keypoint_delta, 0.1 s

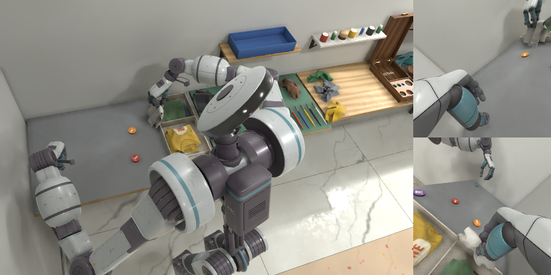R -111 1411 1301, -3 100 -1, -87 -3 -49, 0, tips 22 45 154, 29 63 155, 5 58 153. L -505 1389 895, -1 100 8, 21 8 -97, 30, tips 21 -33 153, 30 -83 155, 6 -83 154. Base. Camera 1531, 8 78 61, 99 -10 0

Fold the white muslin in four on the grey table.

R502502511498500498498500498t504535484i500477489m501492496 L500500500501501496499500504t500500500i500501500m500500500 B500500500
